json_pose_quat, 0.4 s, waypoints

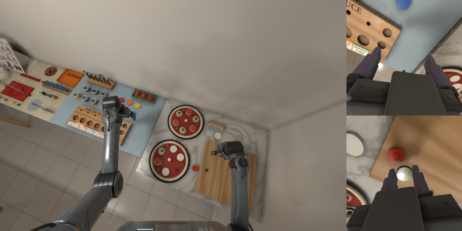R 307 -310 905, 0 0 -100, -92 -38 0, 35. L 510 303 1007, 0 0 -100, 0 -100 0, 94. Base. Head 0 68. Camera 217 0 1782, 37 0 -93, 0 -100 0
{"right": {"position": [0.307, -0.310, 0.905], "rotation": [0.000, -0.831, 0.556, -0.001], "gripper": 0.035}, "left": {"position": [0.510, 0.303, 1.007], "rotation": [0.000, -1.000, 0.000, 0.000], "gripper": 0.094}, "base": [0.000, 0.000, 0.000], "head": [0.000, 1.188]}

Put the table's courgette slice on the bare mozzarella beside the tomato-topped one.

{"right": {"position": [0.262, -0.167, 0.909], "rotation": [0.001, -0.846, 0.533, -0.001]}}
